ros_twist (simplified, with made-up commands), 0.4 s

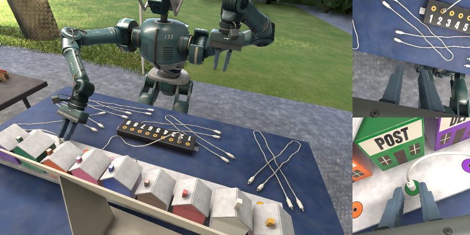R 675 -181 58, 67 -13 -73, -17 -99 2, 24. L 387 352 338, 0 0 -100, 0 -100 0, 23. Base. Camera 1063 365 597, -77 -19 -62, -29 96 7

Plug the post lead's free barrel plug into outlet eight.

right_twist: {linear: {x: -0.087, y: 0.006, z: 0.146}, angular: {x: 0.12, y: 0.53, z: -0.26}}
right_gripper: {position: 0.024}
left_twist: {linear: {x: 0.000, y: 0.000, z: 0.000}, angular: {x: 0.00, y: 0.00, z: 0.00}}
left_gripper: {position: 0.023}
cmd_vel: {linear: {x: 0.000, y: 0.000}, angular: {z: 0.000}}
